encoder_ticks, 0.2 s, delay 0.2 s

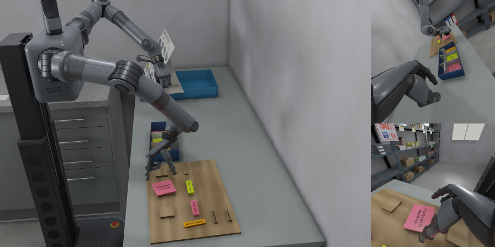R joints 84 48 -125 77 -77 87 43, 434 -337 61, 11 -56 -82, -99 -14 -4, 62, tips 17 -7 124, 28 100 125, 6 44 74, -13 40 67. L joints 86 96 -106 126 126 -27 -51, 464 232 172, 4 -8 -100, -38 92 -9, 10, tips 17 -28 124, 25 -65 125, 6 -44 75, -13 -40 67. Torso joints 769. Base. Camera 454 -1511 909, 6 88 -47, 100 -9 -3
3000,2592,627,2921,1167,3038,2539,62,17,-7,124,28,100,125,6,44,74,-13,40,67,3022,3143,843,3479,3480,1742,1469,10,17,-28,124,25,-65,125,6,-44,75,-13,-40,67,769,0,0,2048

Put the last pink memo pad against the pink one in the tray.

2952,2551,629,2862,1162,3014,2533,62,16,-7,124,28,99,125,6,44,75,-13,40,67,3023,3143,843,3480,3480,1742,1469,10,17,-28,124,25,-64,125,6,-44,76,-13,-41,67,769,0,0,2048
